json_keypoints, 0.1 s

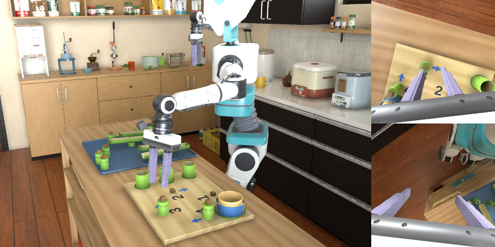R 299 -270 374, 0 0 -100, 0 100 0, 128. L 209 808 121, 7 15 -99, 89 -45 0, 45. Base. Camera -137 1858 656, 22 -93 -29, -97 -23 -1
{"right": {"points": [298.9, -269.9, 494.3, 299.0, -344.0, 374.4, 298.9, -196.0, 374.3]}, "left": {"points": [200.4, 790.4, 239.7, 237.9, 793.2, 121.1, 179.4, 822.6, 121.4]}, "base": [0.0, 0.0, 0.000]}

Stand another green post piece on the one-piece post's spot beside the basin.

{"right": {"points": [299.1, -270.1, 494.0, 299.2, -344.0, 374.0, 299.1, -196.0, 374.0]}, "left": {"points": [236.3, 755.6, 259.5, 272.8, 756.2, 140.6, 214.5, 785.9, 140.8]}}
